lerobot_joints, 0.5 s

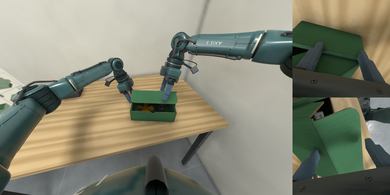R joints 112 20 -110 76 -49 82 -41, 481 -51 197, -22 22 -95, -97 -2 22, 90. L joints 79 30 -75 72 90 -85 133, 565 128 93, 1 -28 -96, 100 4 -1, 70. Torso joints 316. Base. Head 4 40. Camera 111 6 474, 76 5 -64, 7 -100 0
{"right_j1.pos": 112.0, "right_j2.pos": 20.4, "right_j3.pos": -109.8, "right_j4.pos": 76.3, "right_j5.pos": -48.6, "right_j6.pos": 82.4, "right_j7.pos": -40.8, "right_grip.pos": 82, "left_j1.pos": 79.0, "left_j2.pos": 29.6, "left_j3.pos": -74.8, "left_j4.pos": 71.7, "left_j5.pos": 90.2, "left_j6.pos": -85.3, "left_j7.pos": 133.0, "left_grip.pos": 64, "t1.pos": 316.1, "forward.pos": 0.0, "left.pos": 0.0, "turn_left.pos": 0.0, "pan.pos": 3.9, "tilt.pos": 40.2}

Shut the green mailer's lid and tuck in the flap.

{"right_j1.pos": 111.5, "right_j2.pos": 20.0, "right_j3.pos": -109.9, "right_j4.pos": 75.1, "right_j5.pos": -49.7, "right_j6.pos": 81.5, "right_j7.pos": -41.4, "right_grip.pos": 68, "left_j1.pos": 77.7, "left_j2.pos": 28.8, "left_j3.pos": -76.1, "left_j4.pos": 71.1, "left_j5.pos": 88.7, "left_j6.pos": -83.9, "left_j7.pos": 133.0, "left_grip.pos": 64, "t1.pos": 314.9, "forward.pos": -0.1, "left.pos": -0.1, "turn_left.pos": 0.0, "pan.pos": 4.0, "tilt.pos": 40.2}
